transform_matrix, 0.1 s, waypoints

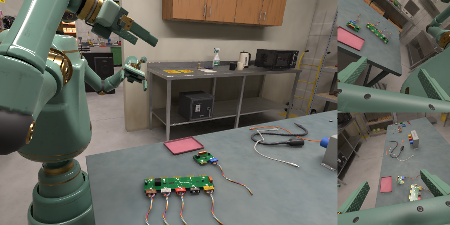R 324 -359 438, 85 21 -49, 24 -97 0, 110. L 361 74 231, -12 -94 -32, -90 -4 43, 110. Camera 227 -917 447, 28 90 -34, 96 -29 3
right matrix: 0.471 0.245 0.848 0.324 0.123 -0.970 0.212 -0.359 0.874 0.004 -0.486 0.438; gripper: 0.110
left matrix: 0.416 -0.901 -0.118 0.361 -0.344 -0.036 -0.938 0.074 0.842 0.431 -0.325 0.231; gripper: 0.110

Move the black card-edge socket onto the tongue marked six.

stay
